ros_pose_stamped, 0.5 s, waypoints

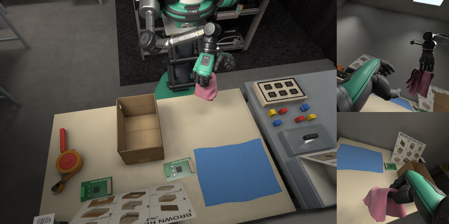R 589 -47 1054, 4 12 -99, 85 -53 -3, 0, tips 14 37 125, 22 50 126, 4 53 128, -13 47 122, -27 49 109. L 423 100 964, 81 -58 0, -40 -56 -73, 52, tips 15 -13 124, 21 -80 125, 4 -81 125, -13 -81 122, -27 -83 109. Base. Camera 1092 -308 1711, -50 9 -86, 17 99 0
right_pose: {position: {x: 0.5886, y: -0.0472, z: 1.0543}, orientation: {x: -0.874, y: -0.482, z: -0.047, w: 0.041}}
right_gripper: {position: 0.0000}
right_thumb: {thumb_x: 0.0137, thumb_y: 0.0371, thumb_z: 0.1251}
right_index: {index_x: 0.0220, index_y: 0.0504, index_z: 0.1257}
right_middle: {middle_x: 0.0042, middle_y: 0.0533, middle_z: 0.1280}
right_ring: {ring_x: -0.0128, ring_y: 0.0473, ring_z: 0.1216}
right_little: {little_x: -0.0274, little_y: 0.0490, little_z: 0.1087}
left_pose: {position: {x: 0.4227, y: 0.1005, z: 0.9642}, orientation: {x: -0.531, y: 0.466, z: -0.705, w: 0.068}}
left_gripper: {position: 0.0523}
left_thumb: {thumb_x: 0.0150, thumb_y: -0.0132, thumb_z: 0.1243}
left_index: {index_x: 0.0215, index_y: -0.0801, index_z: 0.1255}
left_middle: {middle_x: 0.0037, middle_y: -0.0809, middle_z: 0.1254}
left_ring: {ring_x: -0.0125, ring_y: -0.0813, ring_z: 0.1216}
left_little: {little_x: -0.0271, little_y: -0.0832, little_z: 0.1093}
base: {forward: 0.0000, left: 0.0000, turn_left: 0.000}

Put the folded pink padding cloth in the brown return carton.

right_pose: {position: {x: 0.5889, y: -0.0453, z: 1.0543}, orientation: {x: -0.885, y: -0.461, z: -0.045, w: 0.041}}
right_gripper: {position: 0.0003}
right_thumb: {thumb_x: 0.0212, thumb_y: 0.0807, thumb_z: 0.1014}
right_index: {index_x: 0.0180, index_y: 0.0258, index_z: 0.1131}
right_middle: {middle_x: 0.0055, middle_y: 0.0369, middle_z: 0.1189}
right_ring: {ring_x: -0.0128, ring_y: 0.0471, ring_z: 0.1215}
right_little: {little_x: -0.0273, little_y: 0.0489, little_z: 0.1087}
left_pose: {position: {x: 0.4236, y: 0.1011, z: 0.9649}, orientation: {x: -0.531, y: 0.466, z: -0.705, w: 0.068}}
left_gripper: {position: 0.0522}
left_thumb: {thumb_x: 0.0152, thumb_y: -0.0138, thumb_z: 0.1243}
left_index: {index_x: 0.0215, index_y: -0.0803, index_z: 0.1255}
left_middle: {middle_x: 0.0037, middle_y: -0.0811, middle_z: 0.1255}
left_ring: {ring_x: -0.0125, ring_y: -0.0815, ring_z: 0.1217}
left_little: {little_x: -0.0272, little_y: -0.0823, little_z: 0.1093}
base: {forward: 0.0000, left: -0.0001, turn_left: 0.000}
